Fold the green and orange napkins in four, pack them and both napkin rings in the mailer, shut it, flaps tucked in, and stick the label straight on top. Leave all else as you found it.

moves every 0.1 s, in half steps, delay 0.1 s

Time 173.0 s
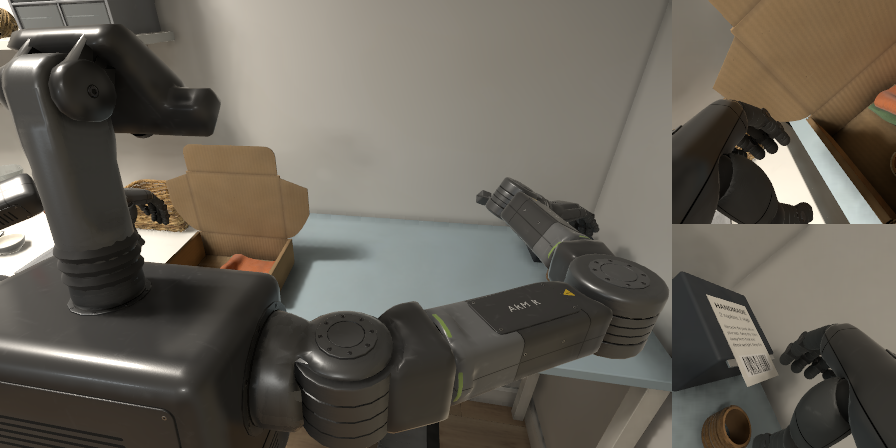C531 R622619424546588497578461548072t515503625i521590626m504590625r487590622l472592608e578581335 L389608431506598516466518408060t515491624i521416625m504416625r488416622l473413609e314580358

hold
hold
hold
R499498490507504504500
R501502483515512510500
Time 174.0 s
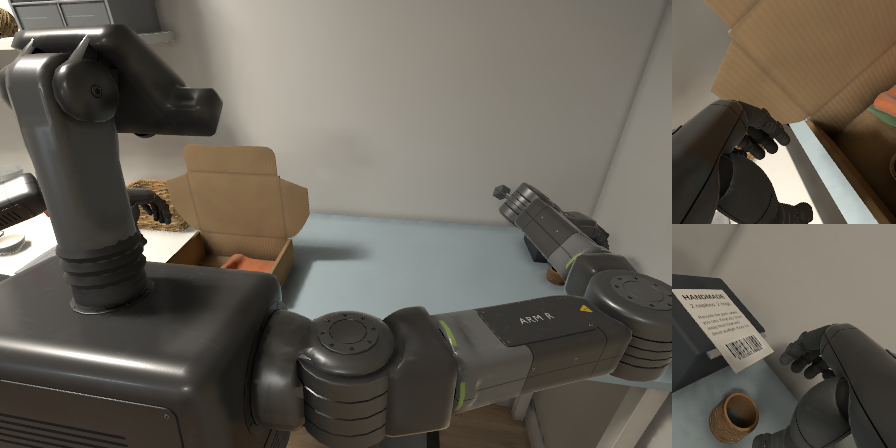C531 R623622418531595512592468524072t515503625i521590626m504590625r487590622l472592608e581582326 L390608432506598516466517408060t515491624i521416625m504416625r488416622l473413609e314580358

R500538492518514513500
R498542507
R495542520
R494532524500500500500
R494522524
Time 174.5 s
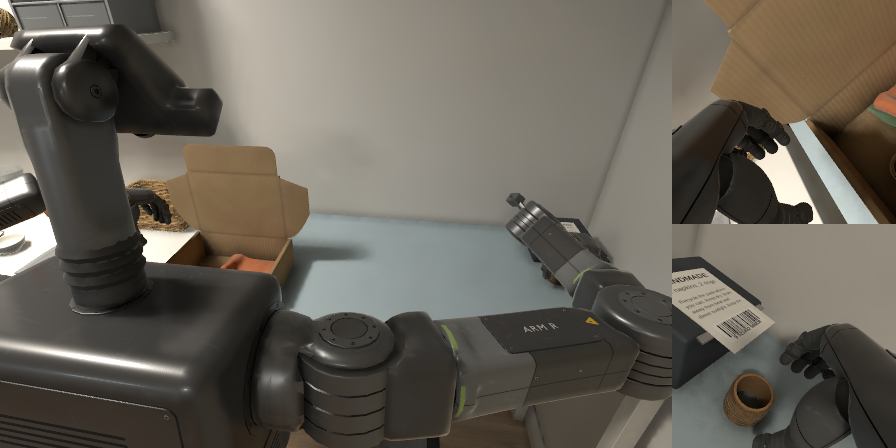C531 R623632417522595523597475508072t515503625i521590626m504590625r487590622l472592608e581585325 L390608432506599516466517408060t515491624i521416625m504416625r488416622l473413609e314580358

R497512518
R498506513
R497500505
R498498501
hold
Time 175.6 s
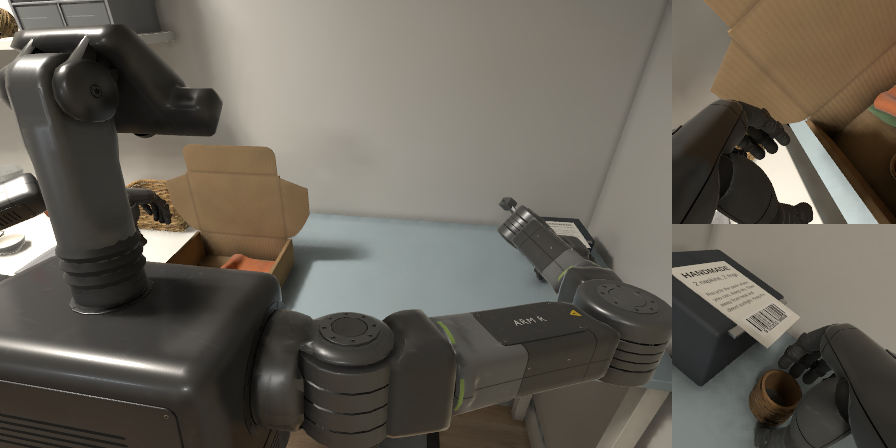C531 R622636422522595523597476508057t515510625i521583626m504581625r487581622l472579609e579587329 L390608432506599516466517408060t515491624i521416625m504416625r488416622l473413609e314580358

Rt500509500i500488500m500488500r500488500l500489500
Rt500509500i500487500m500488500r500488500l500495500
Rt500501499i500499499m500500499r500497500l500502500
Rt500509499i500499499m500501499
Rt501515497i500497498m500500498
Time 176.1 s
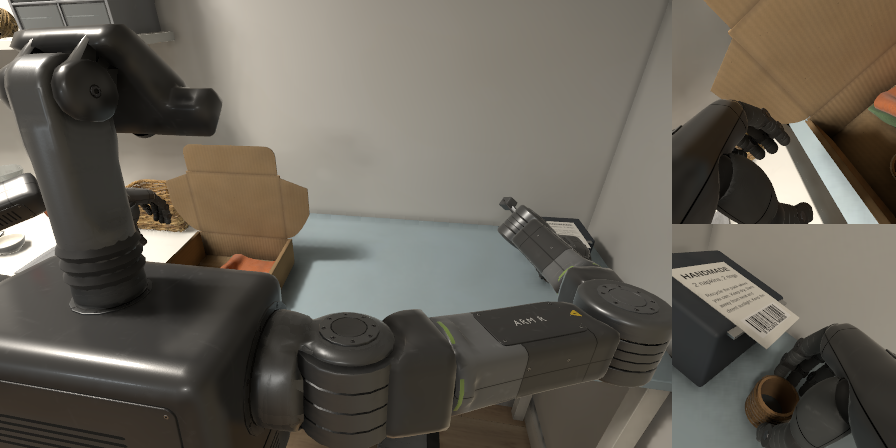C531 R622636422522595523597476508045t515513625i521574626m504572626r487567622l472569609e579587329 L390608432506598516466517408060t515491624i521416625m504416625r488416622l473413609e314580358

R499496498t501515498i500494499m500497499
R500490492t501515498i500490499m500492499r500499500l500499500
R502480485i500489498m500492498r500497500l500497500
R503462474m500492498r500496500l500496500
R499442467
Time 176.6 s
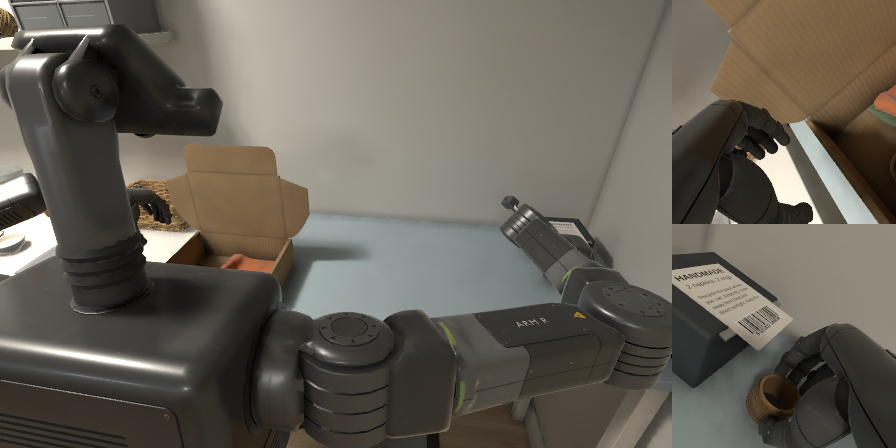C531 R622633419522595523597476508039t515517624i521572625m504571625r487567622l472569609e580585326 L390608432506599516466517408060t515491624i521416625m504416625r488416622l473413609e314580358

R481434468500496500500e509474466
R457440479500492500500t500515497i499493499m500495499
R427456498500486500500
R403474511500480500500
R391484519500478500500
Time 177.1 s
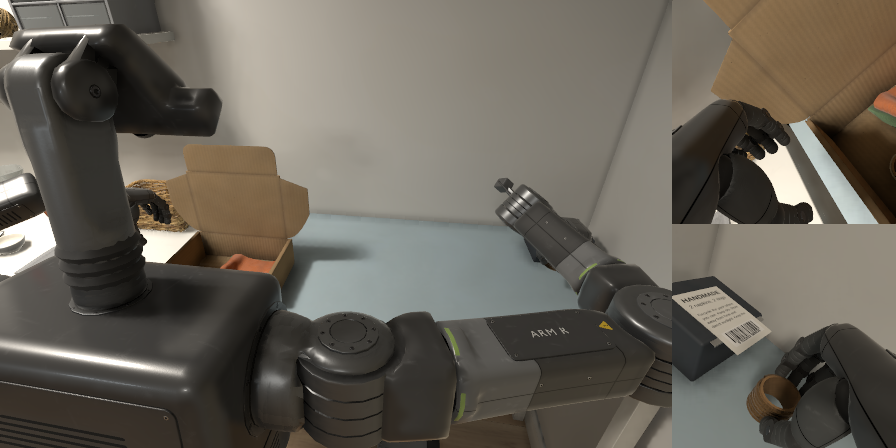C531 R608620416520595525595475518037t515519624i521572625m504570625r487565622l472567609e582581320 L390608432506598516466517408060t515491624i521416625m504416625r488416622l473413609e314580358

R387488520500478500500
R388488522500478500500e497498520
R385488520499478498500e496496528
R387488520501480498500e493498535
R386490522502478499500t501513498i500491499m500493499r500499500l500498500
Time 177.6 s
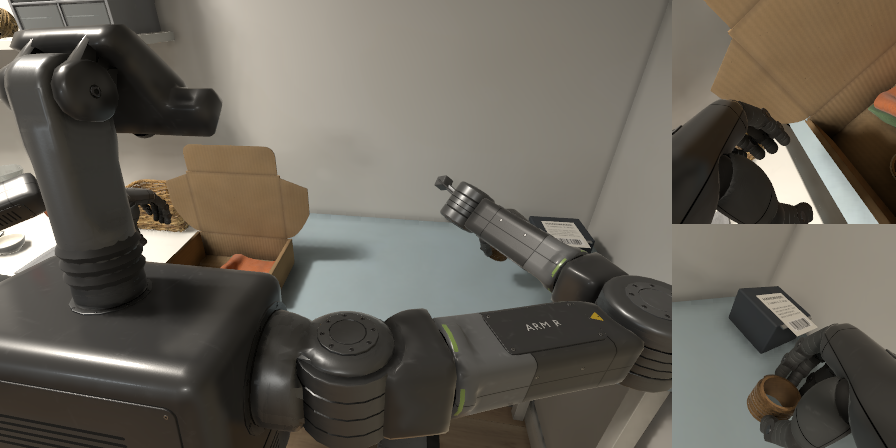C531 R578617421516594529590473536036t515520624i520572625m504570625r487565622l472567609e581581326 L390608432506599516466517408060t515491624i521416625m504416625r488416622l473413609e314580358

R388488522500478500500
R387488520500478500500
R385488520500478500500e481500557
R387490520500478500500t500515497r500499500e478498560
R389488519502478499500e474498562
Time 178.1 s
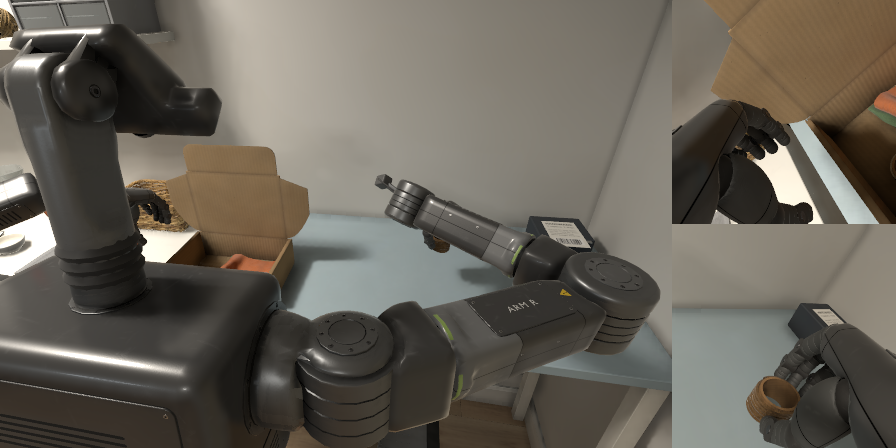C531 R551615427511594532582473551035t515519624i520570625m504568626r487564622l472565609e578582337 L390608432506598516466517408060t515491624i521416625m504416625r488416622l473413609e314580358

R390488521502478499500e469500565
R388488522502478499500e463498569
R389490519500478500500e456498571
R389488519500478500500e451498570
R389486519502478499500e448498567
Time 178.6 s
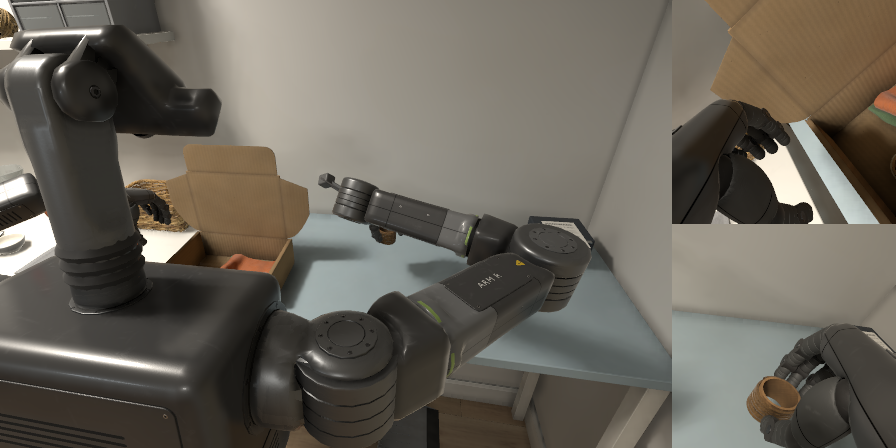C531 R521613433505594534570472566034t515520624i520570625m504568626r487563622l472565609e569582354 L390608432506599516466517408060t515491624i521416625m504416625r488416622l473413609e314580358

R393488518502478499500e445496563
R403490517502480499500e449496554
R425492513500486500500
R450492508500490500500
R478496502
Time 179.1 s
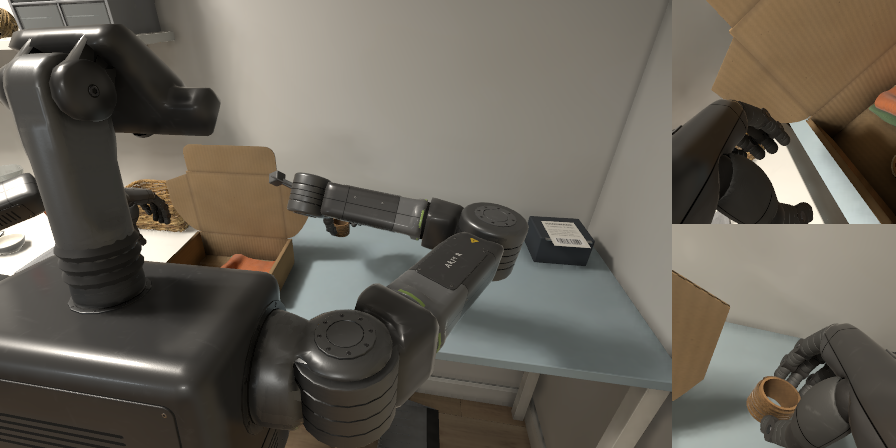C531 R496610438500594535558471576034t515520624i520570625m504568626r487563622l472565609e555581370 L390608432506598516466517408060t515491624i521416625m504416625r488416622l473413609e314580358

hold
hold
hold
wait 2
R503498497 L504496499
hold
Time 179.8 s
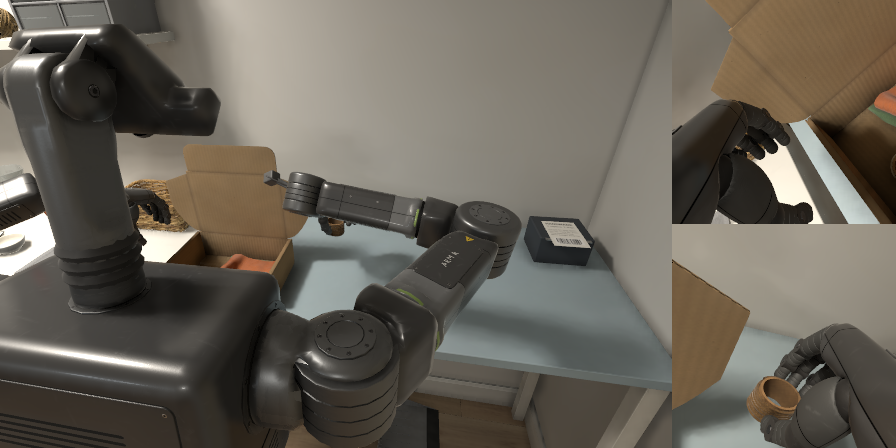C531 R495610438500593535557471577034t515520624i520570625m504568626r487563622l472565609e554581371 L390608432506598516466517408060t515491624i521416625m504416625r488416622l473413609e314580358

R503498497
L501498498
hold
B496502500
B485507500
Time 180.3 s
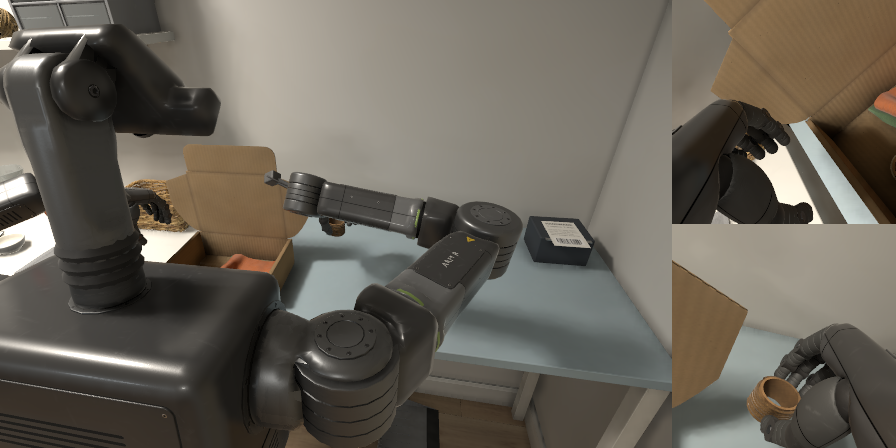C531 R495610438500593535557471577034t514520624i520570625m504568626r487563622l472565609e554581371 L390608432506598516466517408060t515491624i521416625m504416625r488416622l473413609e314580358

B470514499
B459520499
B456522499
B462518499
B475512499
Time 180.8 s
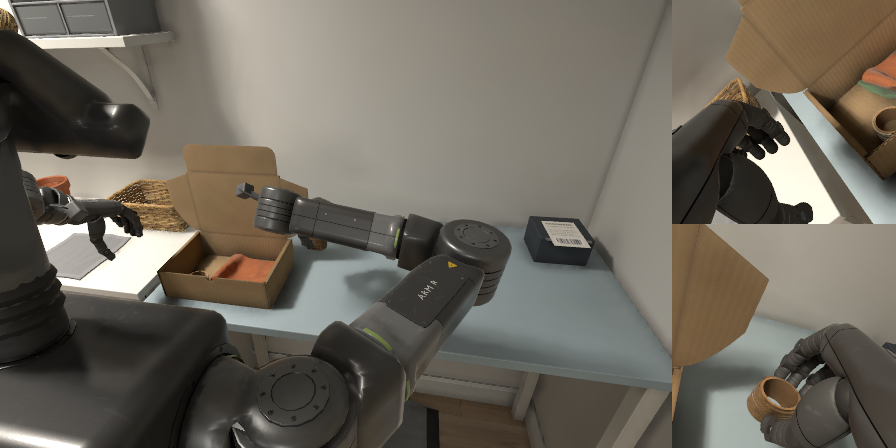C531 R483609420500593536557470577034t514520624i520570625m504568626r487563622l472565609e544581357 L378607415506598517466518408060t515491624i521416625m504416625r488416622l473413609e304580344

Rt501513498m500494498 B490506499
B498511499
B497524499
B492539499
B490546499
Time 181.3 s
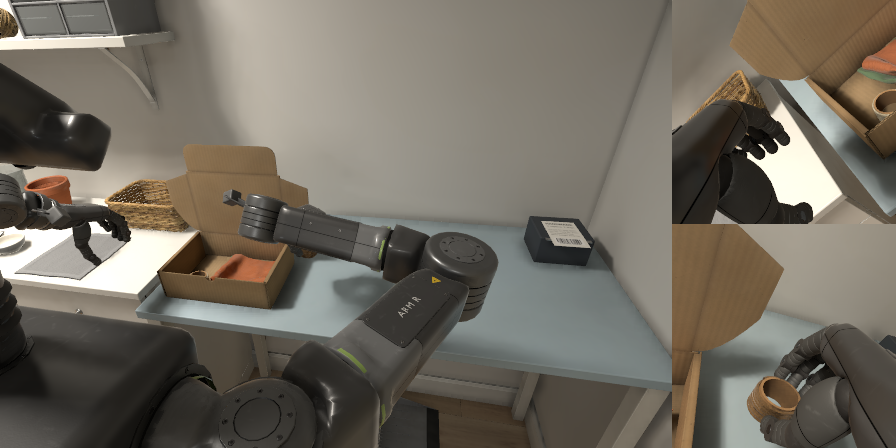C531 R474611418499594535558472577034t515520624i520570625m504568625r487563622l472565609e531581350 L369608414505599516465517408060t515491624i521416625m504416625r488415622l473413609e291580340

B489546498
B491537498
B495523498
hold
hold
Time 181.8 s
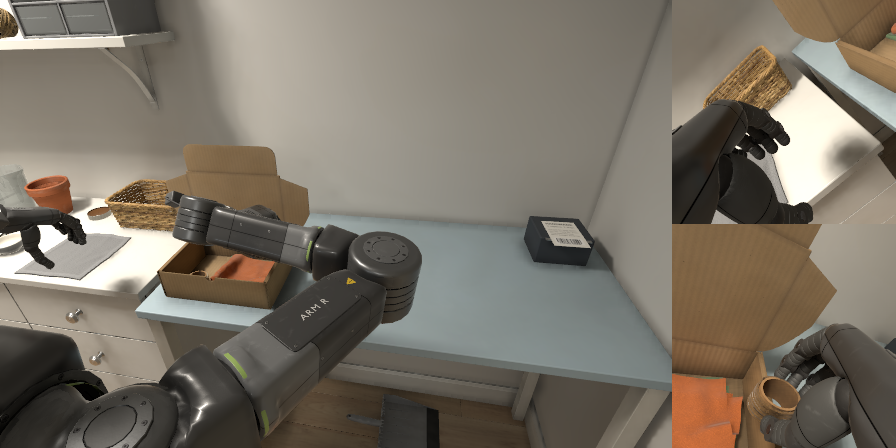C531 R455610417501593536558471576034t515520624i520570625m504568625r487563622l472565609e515581349 L350608412507598516465518408060t515491624i521416625m504416625r488416622l473413609e275580340

hold
hold
hold
hold
hold
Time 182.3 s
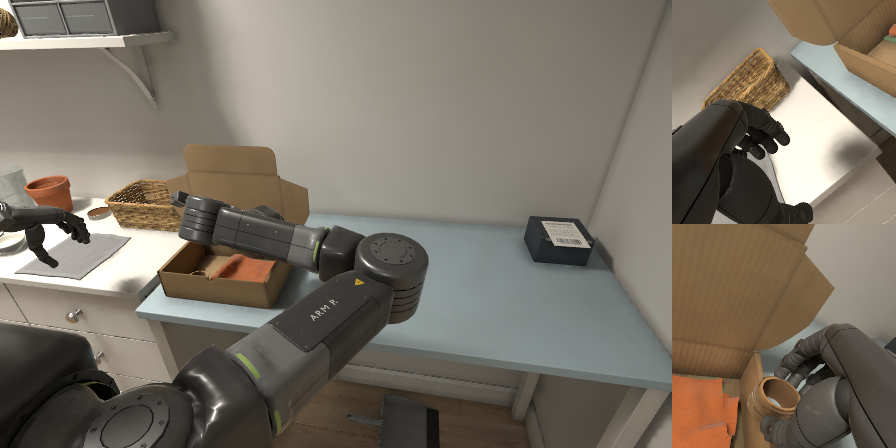C531 R457610417500593536558471576034t515520624i520570625m504568625r487563622l472565609e515581349 L352608413506598516465517408060t515491624i521416625m504416625r488416622l473413609e275580340

hold
R487500506500496500500
R465500517500492500500
R437504533502488499500
R418506546502484499500e440502543 L499498498
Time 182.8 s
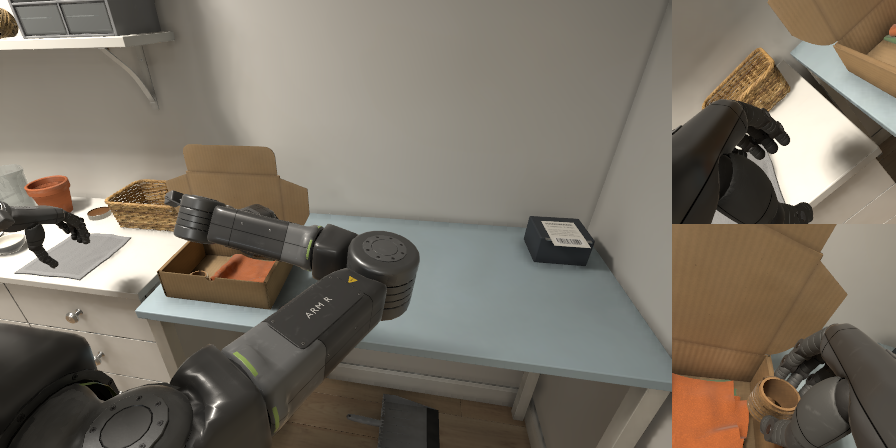C531 R452610420499593535555471579034t515520624i520570625m504568625r487563622l472565609e512581351 L352608413506598516465517408060t515491624i521416625m504416625r488415622l473413609e275580340

R403508552502480499500e428498546
R400506555502480499500e423500544
R401508554502480499500e424504537
R409514550502480499500e426508532
R428530538502484499500e440516522
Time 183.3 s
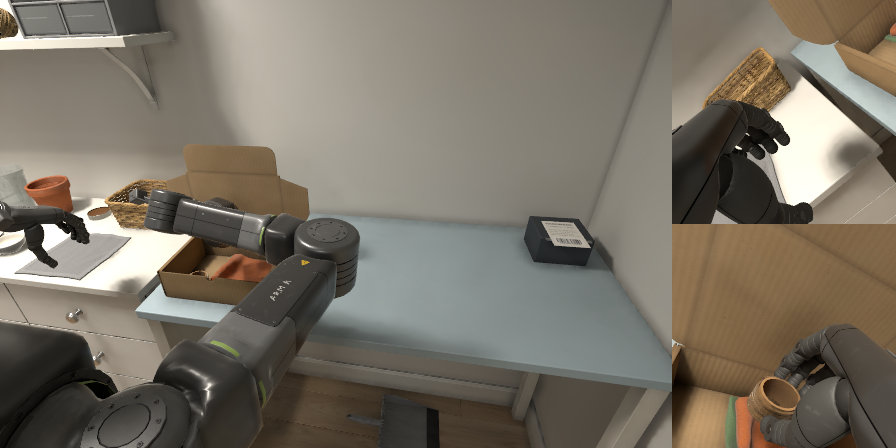C531 R426613434494593536540470587034t515520624i520570625m504568625r487563622l472565609e494582363 L352608413506598516465517408060t515491624i521416625m504416625r488415622l473413609e275580340

R452548527502490501500e458526513
R477560513
R492570502501498502500
R501562498
R503550497t500514498m501494498
